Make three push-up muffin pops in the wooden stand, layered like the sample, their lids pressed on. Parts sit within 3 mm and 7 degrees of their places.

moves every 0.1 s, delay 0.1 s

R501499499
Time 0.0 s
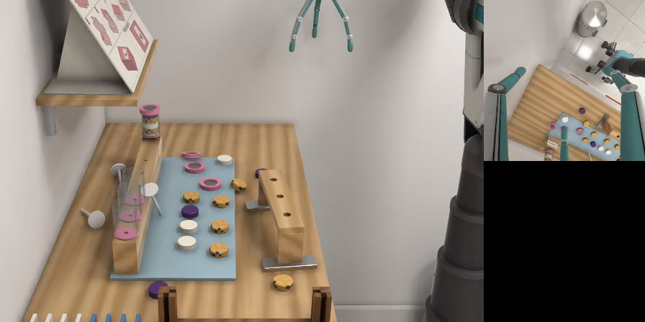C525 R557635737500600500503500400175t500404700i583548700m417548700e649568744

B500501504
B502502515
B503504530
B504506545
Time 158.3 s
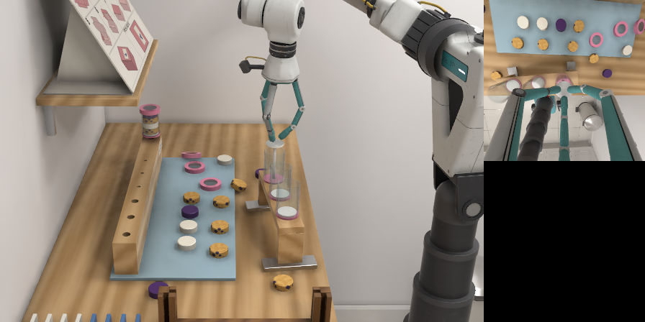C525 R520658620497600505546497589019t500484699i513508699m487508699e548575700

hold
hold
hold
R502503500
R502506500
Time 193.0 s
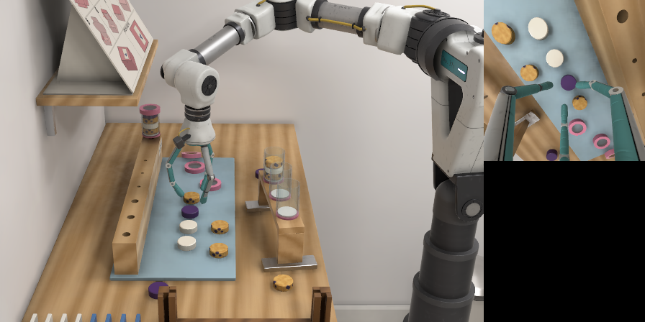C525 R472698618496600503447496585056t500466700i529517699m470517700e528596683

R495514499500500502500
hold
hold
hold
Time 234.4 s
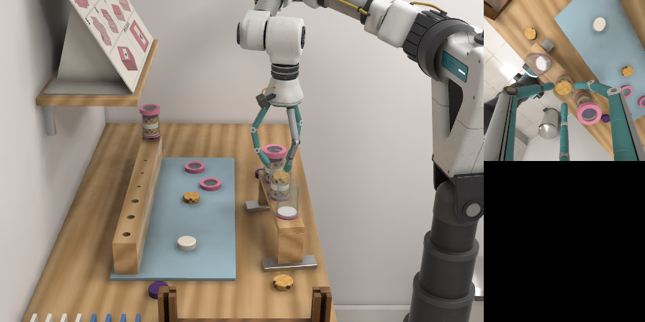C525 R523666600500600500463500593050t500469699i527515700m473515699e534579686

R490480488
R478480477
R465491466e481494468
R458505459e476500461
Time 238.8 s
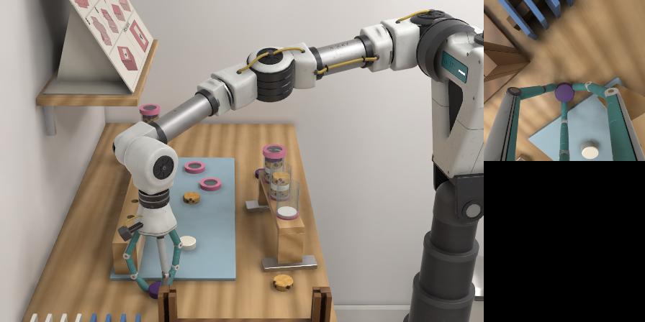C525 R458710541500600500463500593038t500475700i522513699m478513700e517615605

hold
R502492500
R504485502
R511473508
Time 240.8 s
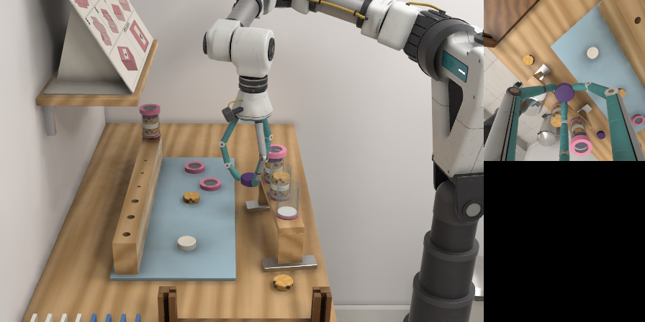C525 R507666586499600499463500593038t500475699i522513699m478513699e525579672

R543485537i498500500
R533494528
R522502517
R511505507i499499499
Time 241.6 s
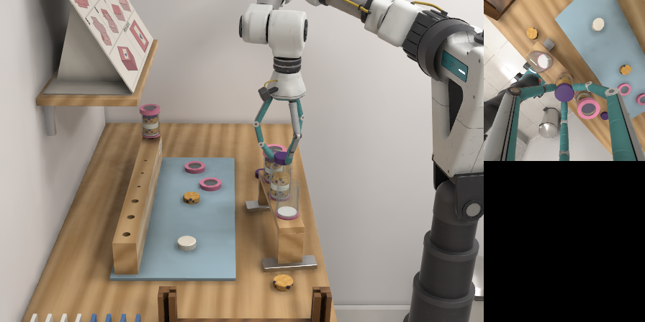C525 R524662601500600500463500593038t500475699i522513699m478513699e535577687

R500502498
R498505496i499499500
R498507496
R499508496
R500506498t500501500m501500500
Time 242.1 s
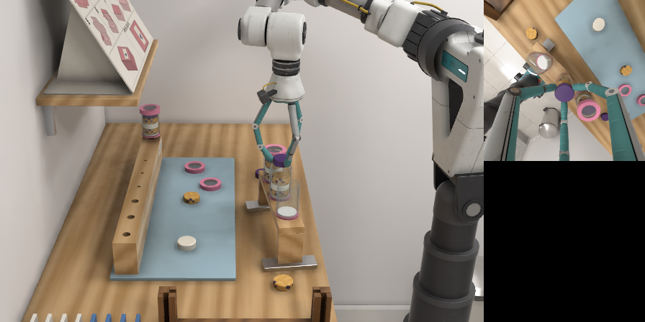C525 R523664600500600500463500593038t500475699i522513699m478513699e534578687

Rt500499500i500501500m499500500
Rt500498500i501501500m499501500
Rt500497500i502501500m498501500
Rt500495500i504502500m496502500
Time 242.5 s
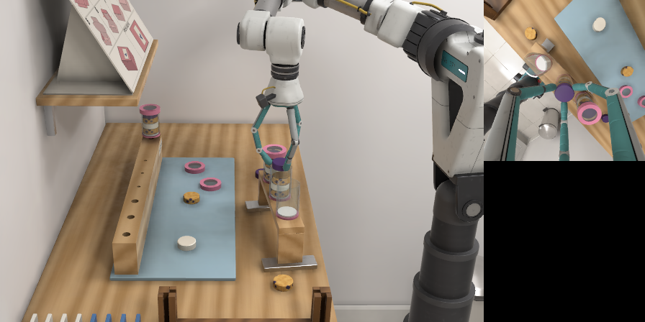C525 R523666600500600500463500593039t500474700i522513699m477513699e534579686

Rm496502500
Ri503501500
Rt500499500
hold
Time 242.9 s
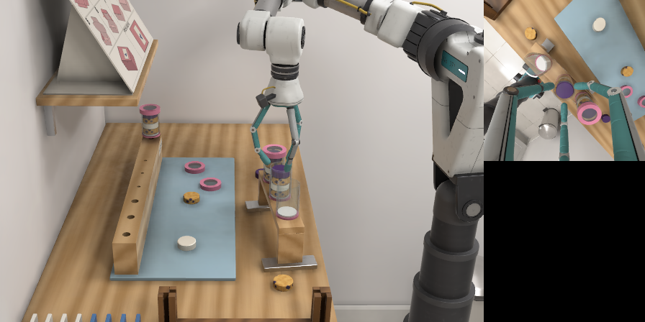C525 R523666600500600500463500593048t500469700i526515699m473515699e534579686

hold
R501492499t500495500i505503500m495503500
R500485501t500489500i510506500m491506500
R493476510
R484474522
R473483536e525503530
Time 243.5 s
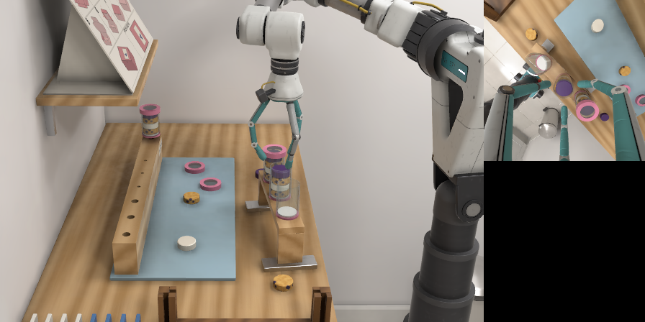C525 R522662601500600500463500593068t500459700i535520699m465520699e535578687

R466497546e527510533
R463512551
R462521551
R463527550
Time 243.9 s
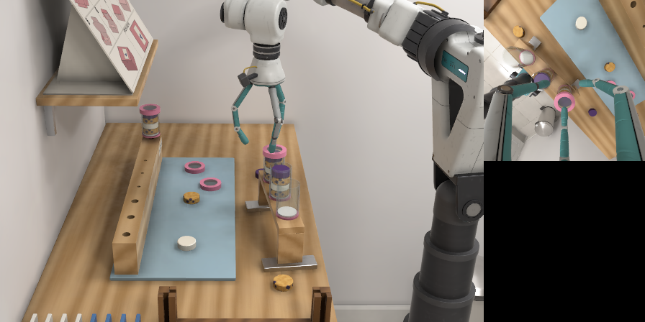C525 R512659614500600499463501593071t500458700i536521699m464521699e543580697

R465531548
R466534547501499501500
R467536545e512517513
R467539544e509514509
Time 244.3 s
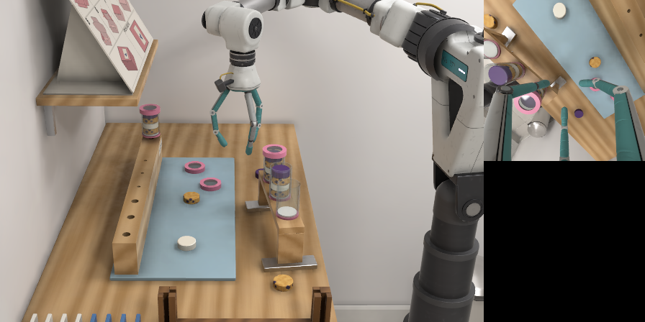C525 R499669631501600499463501593071t500458700i536521699m464521699e549587704

R468542542
R470546540
R473547537
R477549531
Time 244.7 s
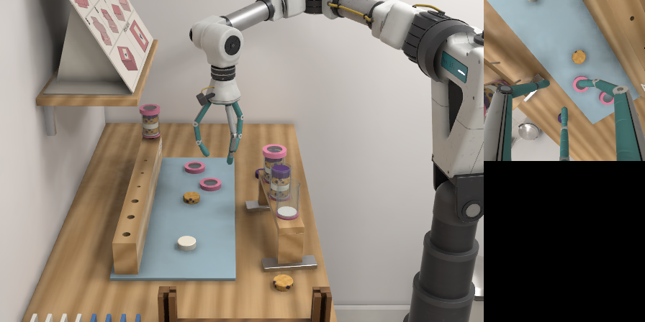C525 R489682644501600500462500593071t500458700i536521699m464521699e550592706

R482549525
R489541515
R495529508
R499515502
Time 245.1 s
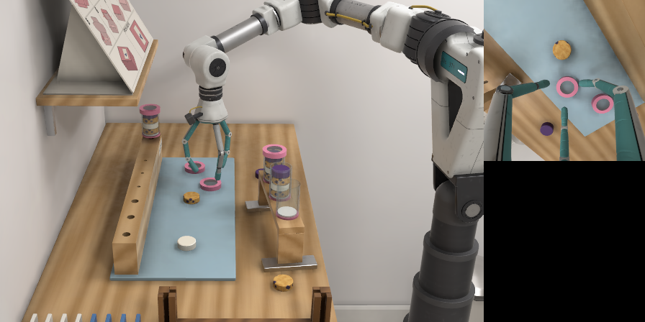C525 R481700656501600500462500593071t500458700i536521699m464521699e549598706

R501506500
R501501499
hold
hold
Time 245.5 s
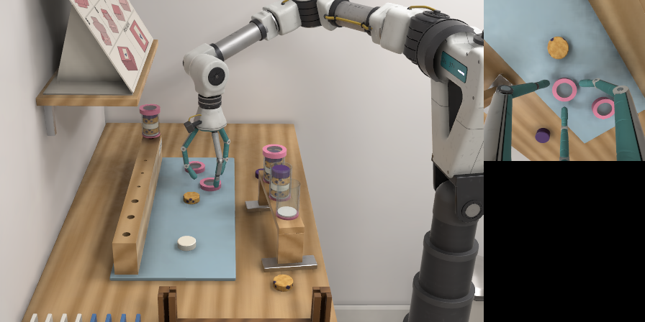C525 R480705656500600500462500593071t500458700i536521699m464521699e548600705

R502502499t500502500i498499500m501499500
R502506499t500504500i495497500m505497500
R502510500t500502500i499499500m501499500
R501510500
R501507499i501501500
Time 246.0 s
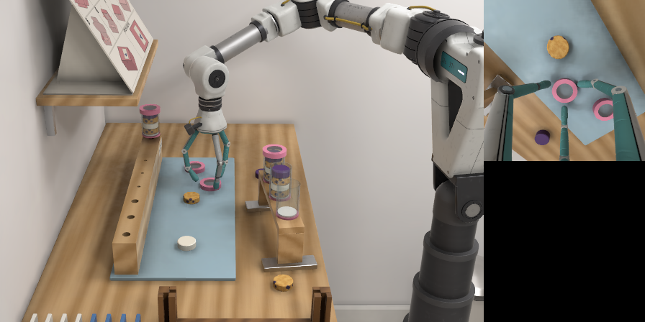C525 R481707656500600500462500593064t500461700i533519699m467519699e548601705

hold
hold
Rt500503500i498499500m502499500
Rt500505500i493496500m504498500
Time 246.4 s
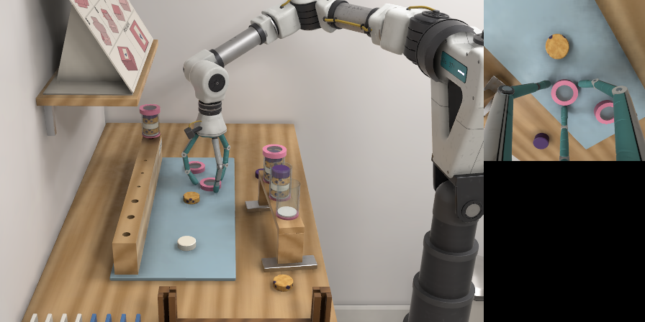C525 R480709656500600500462500593067t500461700i534520699m465520699e547601705

Rt500505500i496498500
Rt500505500i496498500m504498500
Rt500505500i497498500m504497500
Rt500501500m504497500
Rt500504499i496497499m505497499
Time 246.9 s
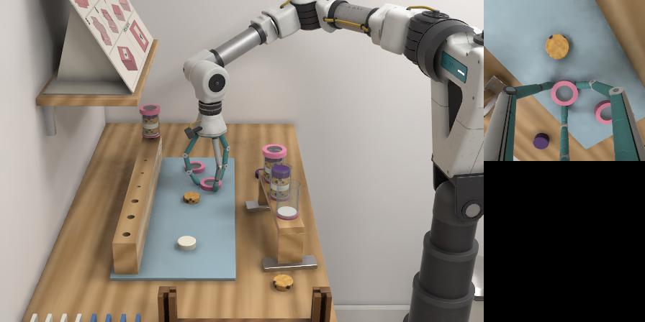C525 R480709656500600500462500593055t500467700i529517699m470518700e547601705

Rt500508498i491494498m510494498
Rt500509498i490494498
Rm510494497
Ri490495498
hold
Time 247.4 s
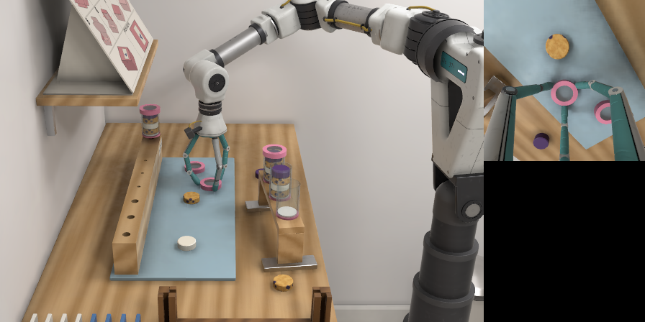C525 R480709656500600500462500593053t500468699i528516699m470518700e547601705

hold
R502493499
R503485498e504493503
R507471492
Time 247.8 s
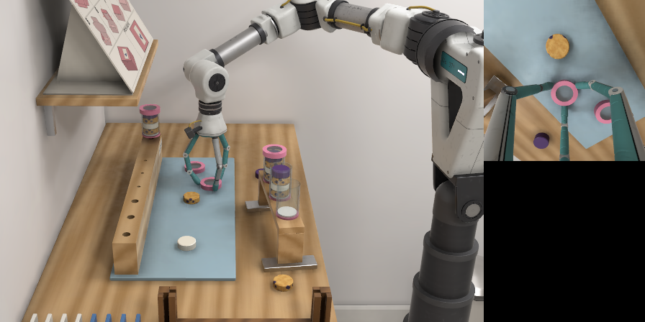C525 R481708656500600500462500593053t500468699i528517699m471517699e547601705

R512459485
R519451476
R524448471
R527448466
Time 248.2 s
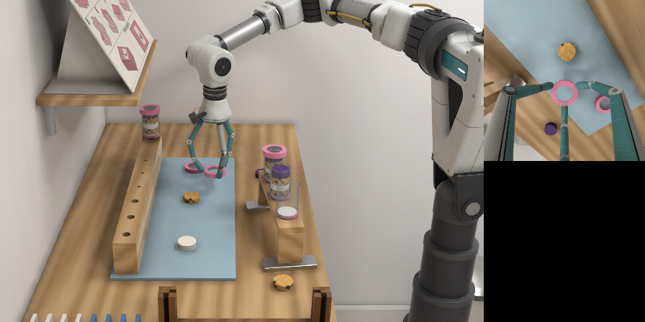C525 R484695651499600500462500593053t500468699i528517699m471518699e550597706

R529449464e502482499
R530450462
R531451462
R532452461
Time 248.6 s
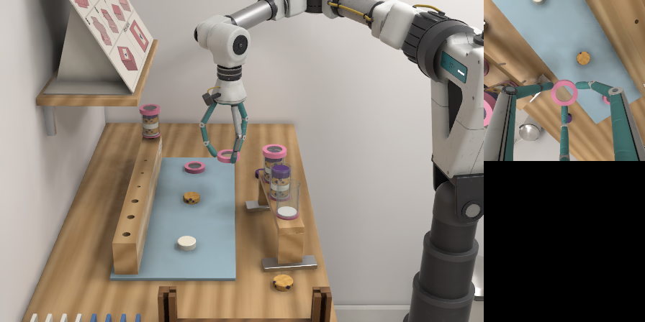C525 R494678640499600500462500593053t500468699i528517699m471517699e551591706

R533454459
R533456458
R534458456
R535461456e488477484
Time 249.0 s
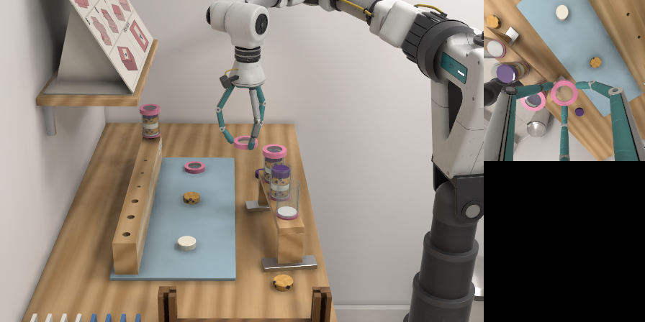C525 R504663626499600500462499593053t500468699i528517699m471517699e548585703

R537465454
R539474452
R539486451
R533508459
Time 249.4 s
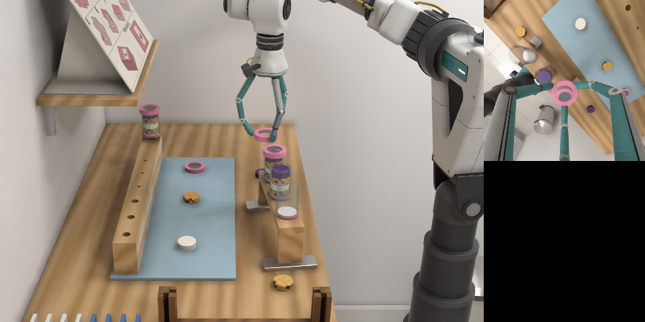C525 R516653611499600500462499593053t500468699i528517699m471517699e543577696

R524526469
R515532483
R508526492e494510496
R503515497e500504503
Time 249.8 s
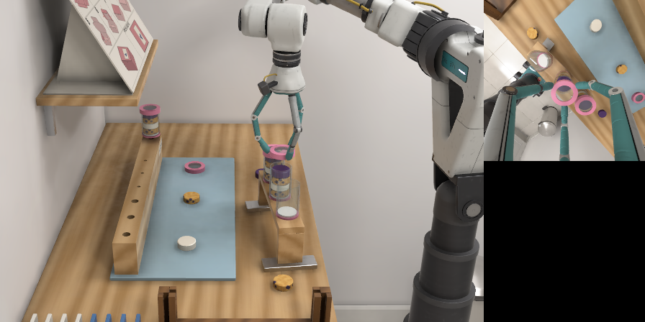C525 R524660601500600501462499593053t500468699i528517699m471517699e536576688

Re502501504
hold
hold
hold
R500500497500500501500i489495497m509493498
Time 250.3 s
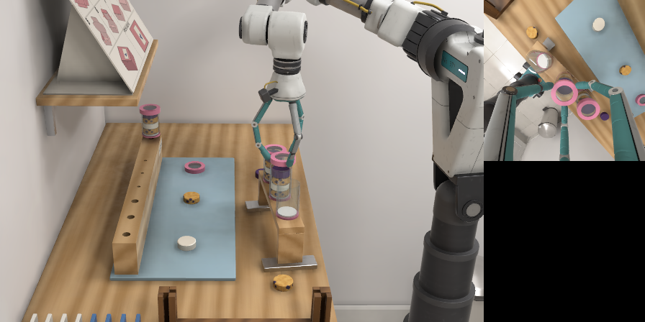C525 R524663601500600500462500593053t500468699i528517699m471517699e535577687

R499502495500500502500
R499505495
R499506496
hold
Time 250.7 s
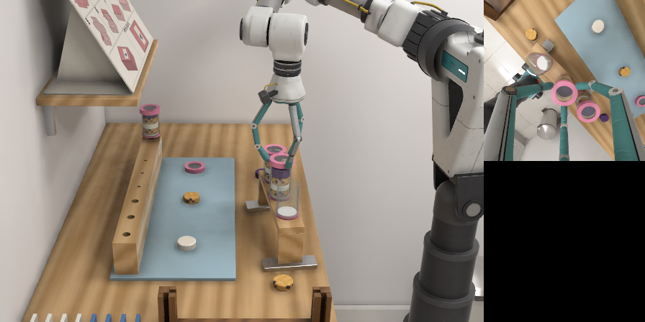C525 R523664600498600500462499593053t500468699i527517699m470517699e534577686

Ri491495498m511495498
hold
hold
R501501499
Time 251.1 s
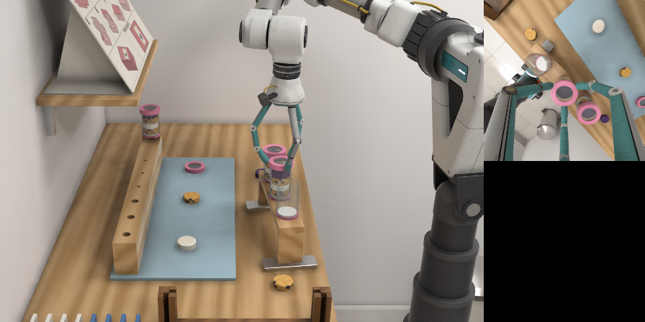C525 R523665600498600500462499593053t500468699i527517699m470517699e534577686

R501503499
R501505499
R501505499
hold
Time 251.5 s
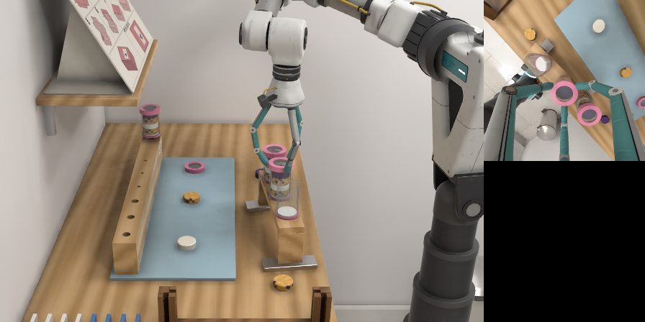C525 R523666600498600500462499593053t500468699i527517699m470517699e534578686

R502501499
R502500499
Ri491494498m511494498
hold
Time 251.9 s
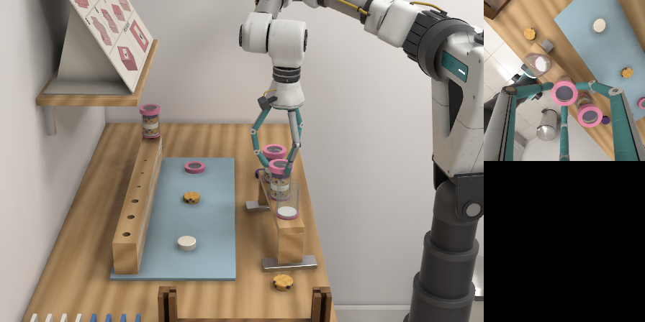C525 R523667600498600500462499593053t500468699i527517699m470517699e533578686

hold
hold
R501500499t500505499i493496498m508495498
Rt500502500i498499500m503498500
Rt500499500i501500500m499500500
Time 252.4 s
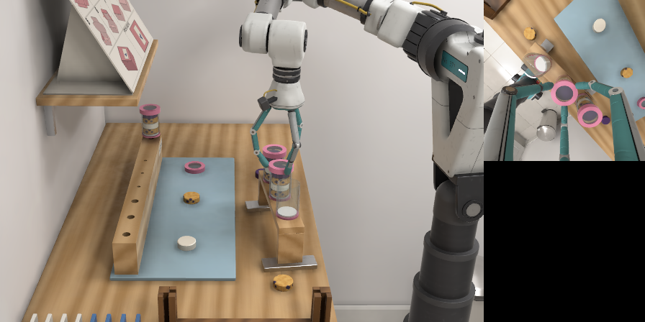C525 R523667600498600500462499593054t500468699i528517699m470517699e533579686

Rt500499500i501501500m499501500
Rt500498500i501501500m498501500
Rt500498500i502501500m498501500
Rt500497500i503501500m497502500
Rt500497500i503501500m498501500
Rt500497500
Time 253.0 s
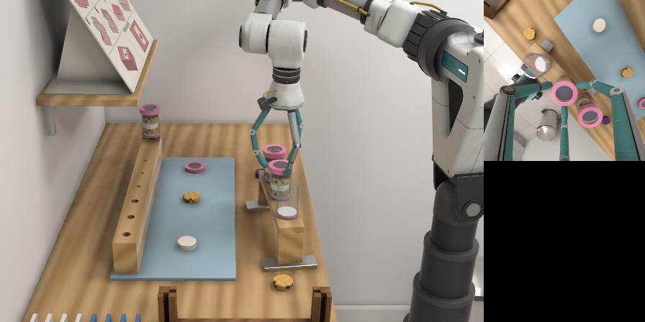C525 R523667600498600500462499593059t500465699i530518699m468519699e533579686

Ri502501500
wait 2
R502492499t500503500i498499500m502499500
R502484498t500502500m503498500
R501470492501502500500t500506499i492495499m508495499
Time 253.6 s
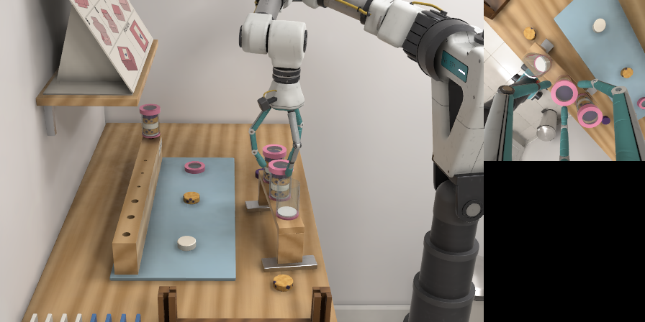C525 R523667600498600500462499593064t500462699i533519699m466520699e533579686

R501460482501504500500t500502500i498499500m503498500
R501461464500505500500t500504499i496497499m504497499e489477471
R502471448500506500500t500499501i502501501m498501501e481477456
R501489437500507500500e475483444
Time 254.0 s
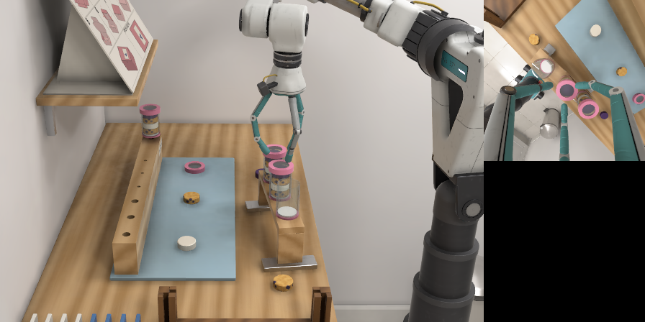C525 R523656595498600500465499594053t500466699i528516699m472516699e532573681

R501505433500508500500e473493438
R501521435500508500500e474504439
R501532440499508500500e477512442
R501541447499509500500e480518448
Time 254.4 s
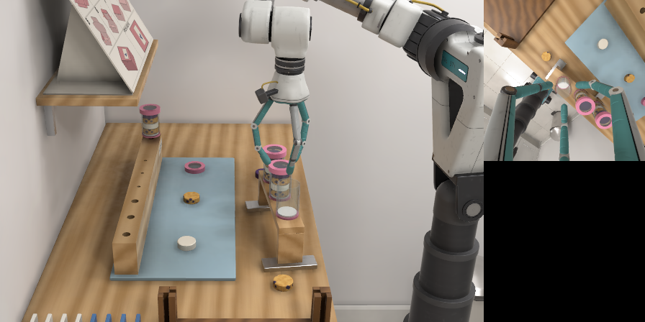C525 R523656574499600501474499596056t500465700i529517699m470517700e523569660

R501548453499509500500e483522451
R501554459499509500500e485527456
R501559465499508500500e487533461
R501563473499508500500e489536469
